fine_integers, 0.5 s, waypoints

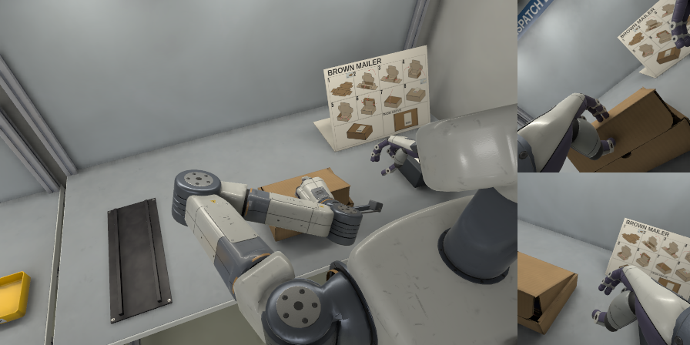R 469 -223 152, 14 39 -91, 99 -4 14, 36, tips 15 21 124, 24 72 125, 6 73 125, -10 40 66, -21 39 59. L 444 12 131, 44 -1 -90, -90 2 -44, 38, tips 15 -20 124, 24 -72 125, 6 -73 126, -10 -41 63, -22 -40 56. Base. Camera -62 303 868, 65 -18 -74, -33 -94 -5
46908,-22252,15203,-20610,-20442,-5761,3622,1494,2129,12431,2359,7226,12488,592,7275,12524,-996,4002,6609,-2109,3933,5942,44353,1237,13050,-19497,19940,-4574,3787,1476,-1994,12404,2399,-7225,12543,631,-7338,12574,-1007,-4101,6262,-2175,-3985,5623,0,0,0

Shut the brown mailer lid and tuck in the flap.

46917,-22262,15169,-20613,-20442,-5757,3592,1492,2176,12411,2356,7231,12486,594,7190,12497,-1000,4010,6591,-2086,3883,5867,44546,1209,12502,-18864,19277,-5535,2117,1493,-2554,12286,2329,-6803,12469,641,-6856,12423,-1007,-4101,6162,-2075,-3985,5523,3,3,0
